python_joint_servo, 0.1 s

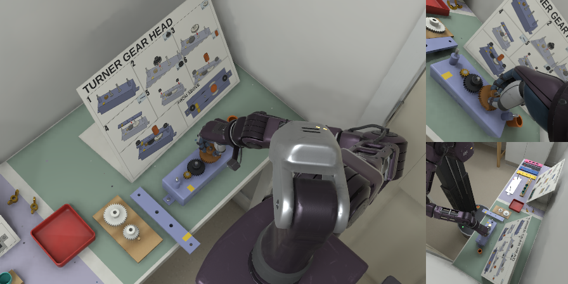R joints -9 53 -23 101 31 -36 22, 387 -294 83, 0 1 -100, 98 18 0, 13, tips 13 26 104, 20 52 105, 4 52 105, -9 34 49, -18 33 44. Torso joints 851. Base. Camera 2 235 1323, 28 -39 -88, -72 -69 8
arm.servo_j([-0.158, 0.920, -0.395, 1.766, 0.538, -0.622, 0.388])
arm.gripper.move(0.013)
arm.move_thumb(0.013, 0.026, 0.104)
arm.move_index(0.020, 0.052, 0.105)
arm.move_middle(0.004, 0.052, 0.105)
arm.move_ring(-0.009, 0.034, 0.049)
arm.move_little(-0.018, 0.033, 0.044)
torso.move(0.851)
base.move(0.000, 0.000, 0.000)

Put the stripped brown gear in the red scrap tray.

arm.servo_j([-0.181, 0.974, -0.354, 1.866, 0.554, -0.685, 0.430])
arm.gripper.move(0.000)
arm.move_thumb(0.015, 0.044, 0.098)
arm.move_index(0.019, 0.045, 0.103)
arm.move_middle(0.004, 0.044, 0.102)
arm.move_ring(-0.009, 0.035, 0.048)
arm.move_little(-0.018, 0.034, 0.043)
